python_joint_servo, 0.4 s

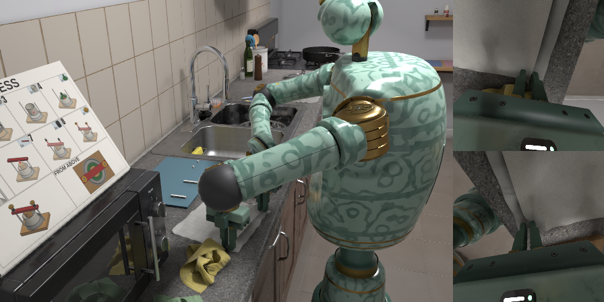R joints 75 26 -107 121 90 -94 57, 289 -75 16, 0 0 -100, 95 -32 0, 7. L joints 82 35 -111 115 92 -82 1, 356 137 14, 1 0 -100, -95 31 -1, 13. Torso joints 430. Base. Camera 128 1126 726, 20 -90 -39, -98 -21 -4
right.servo_j([1.303, 0.456, -1.865, 2.118, 1.574, -1.636, 1.002])
right.gripper.move(0.007)
left.servo_j([1.429, 0.617, -1.936, 2.001, 1.607, -1.439, 0.010])
left.gripper.move(0.013)
torso.move(0.430)
base.move(0.000, 0.000, 0.000)

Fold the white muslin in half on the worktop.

right.servo_j([1.298, 0.456, -1.866, 2.110, 1.570, -1.633, 0.995])
right.gripper.move(0.009)
left.servo_j([1.421, 0.614, -1.936, 1.989, 1.601, -1.434, 0.002])
